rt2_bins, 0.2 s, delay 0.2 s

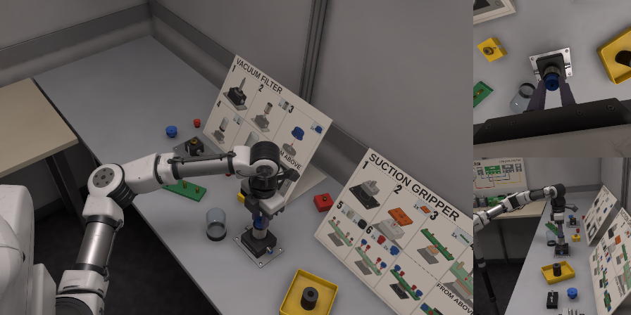R 696 250 119, 1 0 -100, 40 -92 1, 25. Camera 447 -354 1010, 20 67 -71, 96 -28 1

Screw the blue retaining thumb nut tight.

0 128 128 128 128 128 125 254
